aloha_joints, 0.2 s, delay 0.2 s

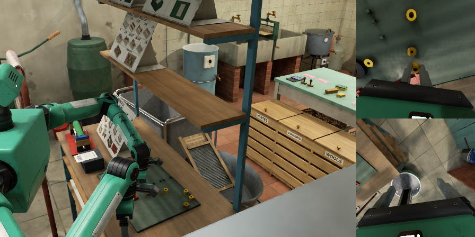R joints 72 53 -53 116 -90 115 -120, 506 -279 1186, 0 0 -100, 0 -100 0, 110. L joints 79 51 -102 110 76 -73 62, 519 247 922, 0 0 -100, 0 -100 0, 20. Torso joints 744. Base. Camera 621 -1097 1957, 5 90 -44, 100 -5 0
[1.372, 0.888, -1.786, 1.914, 1.318, -1.269, 1.076, 0.18, 1.262, 0.922, -0.920, 2.028, -1.566, 2.010, -2.096, 1.00, 0.744, 0.000, 0.000, 0.000]

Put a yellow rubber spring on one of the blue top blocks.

[1.450, 1.072, -1.762, 2.081, 1.377, -1.347, 1.074, 0.00, 1.265, 0.922, -0.919, 2.028, -1.564, 2.013, -2.095, 1.00, 0.742, 0.000, 0.000, 0.000]
